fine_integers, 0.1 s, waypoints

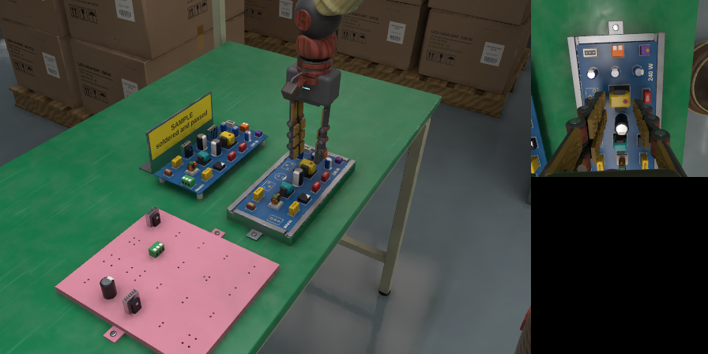R 682 -28 82, 0 0 -100, -98 -18 0, 36. Camera 169 679 659, 53 -60 -60, -74 -67 1
68224,-2778,8248,-24097,20146,12,3643

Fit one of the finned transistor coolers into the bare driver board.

69287,8,10299,-24205,20014,-51,2442
